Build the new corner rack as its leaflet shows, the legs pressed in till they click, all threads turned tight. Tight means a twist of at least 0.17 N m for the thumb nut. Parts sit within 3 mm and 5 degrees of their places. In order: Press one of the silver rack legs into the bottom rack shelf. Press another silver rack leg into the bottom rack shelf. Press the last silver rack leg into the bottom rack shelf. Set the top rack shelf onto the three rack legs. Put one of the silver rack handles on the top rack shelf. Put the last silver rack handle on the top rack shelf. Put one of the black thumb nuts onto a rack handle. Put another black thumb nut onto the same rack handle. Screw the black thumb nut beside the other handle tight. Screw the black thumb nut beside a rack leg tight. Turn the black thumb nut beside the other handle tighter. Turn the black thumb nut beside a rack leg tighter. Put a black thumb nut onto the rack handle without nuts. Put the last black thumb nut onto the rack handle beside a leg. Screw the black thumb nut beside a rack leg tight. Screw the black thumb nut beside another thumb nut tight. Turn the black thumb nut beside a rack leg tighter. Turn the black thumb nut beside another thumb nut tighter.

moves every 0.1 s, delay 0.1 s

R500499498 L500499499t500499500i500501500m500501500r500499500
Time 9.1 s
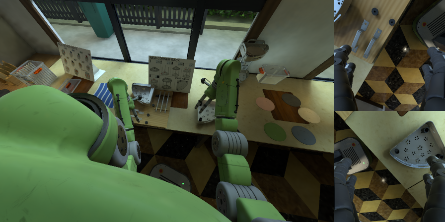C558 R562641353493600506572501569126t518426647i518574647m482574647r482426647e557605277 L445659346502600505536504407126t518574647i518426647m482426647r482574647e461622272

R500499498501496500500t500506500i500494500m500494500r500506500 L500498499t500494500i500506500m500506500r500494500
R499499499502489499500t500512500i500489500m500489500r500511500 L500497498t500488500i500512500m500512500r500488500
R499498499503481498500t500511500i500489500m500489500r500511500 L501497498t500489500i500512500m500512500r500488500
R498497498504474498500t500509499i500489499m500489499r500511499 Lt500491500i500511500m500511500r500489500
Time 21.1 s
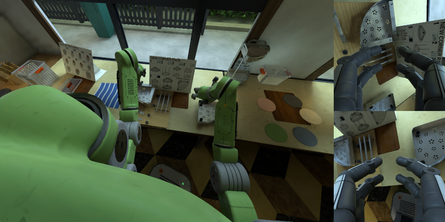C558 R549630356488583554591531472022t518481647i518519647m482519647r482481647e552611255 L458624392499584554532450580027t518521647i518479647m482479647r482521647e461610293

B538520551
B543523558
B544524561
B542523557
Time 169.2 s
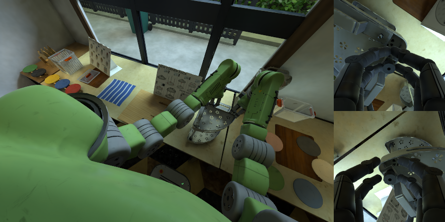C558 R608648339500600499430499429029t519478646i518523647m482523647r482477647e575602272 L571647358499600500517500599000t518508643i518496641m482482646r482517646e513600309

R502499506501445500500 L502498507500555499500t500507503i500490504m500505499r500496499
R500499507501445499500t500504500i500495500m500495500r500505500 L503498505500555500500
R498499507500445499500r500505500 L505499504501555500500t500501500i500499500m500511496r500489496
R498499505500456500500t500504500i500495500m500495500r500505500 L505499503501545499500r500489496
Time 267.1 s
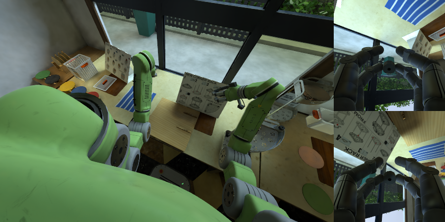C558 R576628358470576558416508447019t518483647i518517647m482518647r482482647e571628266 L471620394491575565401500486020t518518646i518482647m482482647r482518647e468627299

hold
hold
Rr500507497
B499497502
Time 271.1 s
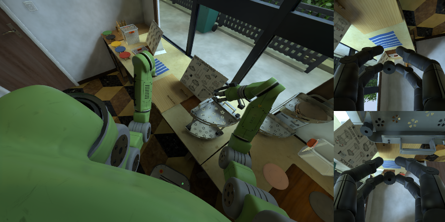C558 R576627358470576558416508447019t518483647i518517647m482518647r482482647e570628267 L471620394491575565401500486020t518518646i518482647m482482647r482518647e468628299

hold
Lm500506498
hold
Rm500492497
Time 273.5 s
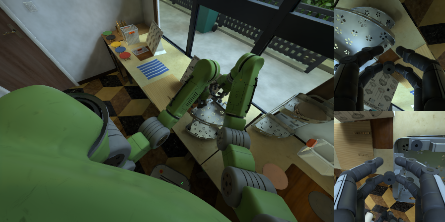C558 R575631365490596527561527426019t518483647i518517647m482518646r482482647e565611285 L544634342506600507401505514020t518518646i518482647m482482646r482518646e490605291

R498500504496474490500e499495509 L502517498494500505500e507493506
R498500504495474490500m500492498 L499509499497500503500
R498499503495474491500
R498499502496474491500
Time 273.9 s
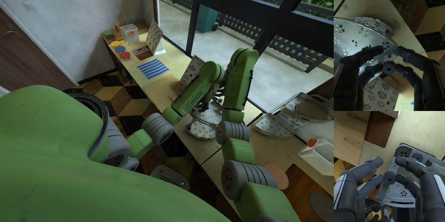C558 R575631367495598518588512455019t518483647i518517647m482518647r482482647e563605289 L545639341499600500401499514020t518518646i518482647m482482646r482518646e491602291

R498502502496477492500r500508497 L499499498
R498506502495483494500
R499512501493489497500
R500517501492494500500
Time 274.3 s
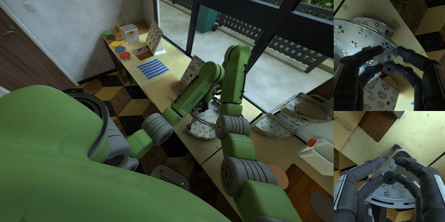C558 R575634369501600509599501483019t518483647i518517647m482518647r482483646e562600293 L545639341500600500401500514020t518518646i518482647m482482646r482518646e491602292

R500517500492498501500
R500509498
R500501498499501500500 Lm500508499
Rm500491497
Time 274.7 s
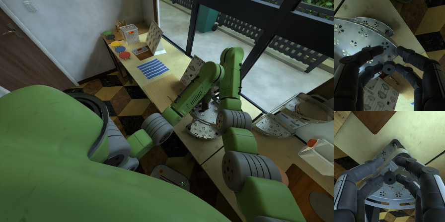C558 R575639369500600500599500486019t518483647i518517647m482518647r482483646e562597295 L545639341500600500401500514020t518518646i518482647m482482646r482518646e491602291

R499498497
Rr500507497 Lr500493499
Lm500508497
hold
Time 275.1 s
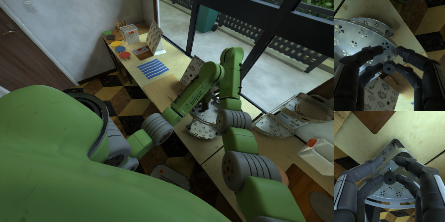C558 R575639369500600500599500486019t518483647i518517647m482518647r482482646e562597295 L545639341500600500401500514020t518518646i518482647m482482648r482518647e491602291

Rr500507498 Lr500492498
Lm500507497r500492497
hold
R500500497 L500501498
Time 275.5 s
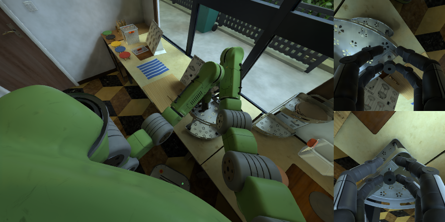C558 R575639369500600500599500486019t518483647i518517647m482518647r482482646e562597295 L545639341500600500401500514020t518518646i518482647m482483647r482518647e491602291

R500505497r500508498 L500505498m500507497r500492497
R500509497 L500509498
R500510497 L500510498e499505500
R500509498 L500510499e498502500
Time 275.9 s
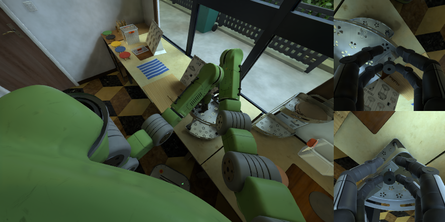C558 R575642368500600500599500486019t518483647i518517647m482518647r482482647e562599294 L545642340500600500401500514020t518518646i518482647m482482646r482518647e491604291

R500509498 L499510499
R500508498 L499508499
L499503498500500499500
hold
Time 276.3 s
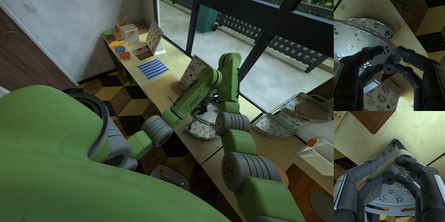C558 R575646368500600500599500486019t518483647i518517647m482518646r482482647e562600294 L545645341500600500401500514020t518518646i518482647m482482646r482518647e490606290

R499500498 L500500499r500492497
hold
hold
Lm500507498
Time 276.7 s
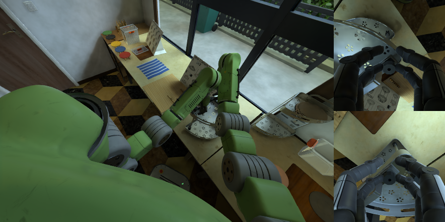C558 R575646368500600500599500486019t518483647i518517647m482518647r482482647e562600294 L545646341501600500401500514020t518518646i518482647m482482646r482518646e491606291

hold
L500500499
Rm500492498
Rr500508498
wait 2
Rt500501500i500499500m500496499r500504499 L496500501500523500500t500496500i500504500m500502500r500497499
Rt500505499i500494498m500492498r500507498 L493500502500546500500t500498500i500504499m500504499r500495499
Rt500509496i500487495m500486495r500513495 L492500503500555500500t500494498i500510497m500510497r500489497
Rt500513495i500481492m500479492r500520492 L493500505500555501500t500491496i500515493m500517493r500482493
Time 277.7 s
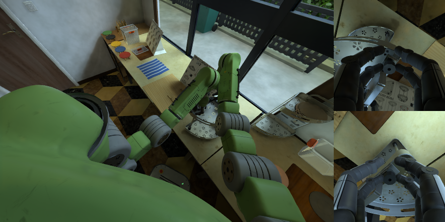C558 R575646368500600500599500486009t518487646i518512645m482518647r482483647e562600294 L543646342501600500423501563012t518515646i518487646m482482646r482518647e489603290

Rt500510495m500479491r500521491 L495500506500555501500t500489495i500516493m500520492r500479492e501495505
Ri500491496 L497500507500555500500e502500506
Rt500498501i500502501m500488496r500511496 L498499507500555500500t500496498i500506497r500480492e502498506
Rt500494503i500508504m500495499r500505499 L499499506500552500500t500499499i500501499m500515494r500485494e503497506
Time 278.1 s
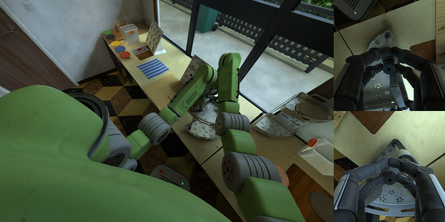C558 R575645368500600500599500486000t518492643i518505642m482518646r482483646e562600294 L542645345500600499494501600000t518509643i518496641m482483646r482517646e489601292

Ri500508503 L500500504500533500500t500503501i500497501m500511496r500489496e503499504
Rt500498500i500503501m500491497r500508497 L500500501501513500500t500509503i500488504m500502499r500498499e502500502
Rt500506497i500492496m500483494r500516494 Lt500512503i500483505m500496500r500505500
R501500498500504500500t500510495i500486493m500478491r500521491 L500499497500495500500t500511502i500484504m500495500r500506500
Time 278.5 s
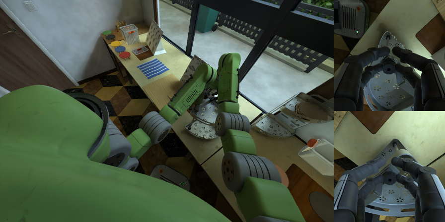C558 R575646368500600500599500486004t518489644i518509644m482518647r482483646e562600294 L542646346500600500524500597013t518516645i518487645m482481646r482518646e489601292

R503500497500523500500i500488495 L500499495500476500500t500506501
R506500496500543500500t500505498i500493497m500479491 L500500492500456500500
R507499494500552500500t500498501i500502501m500488496r500511496 L501500491500447500500r500501500
R506499493501553500500t500494503i500509504m500495499r500505499e503503499 L502499491500445500500e502508499
